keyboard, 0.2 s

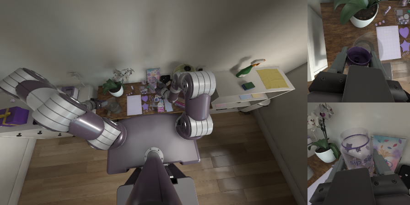R -7 754 487, -67 15 72, 73 -4 69, 66. L -408 751 305, 10 85 51, 99 -1 -16, 56. Camera 1731, 0 93 37, 100 0 0

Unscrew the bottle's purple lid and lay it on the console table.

R> a14 f11 s20 q4 x9 L> a50 f16 s3 k1 q2 j1 x10
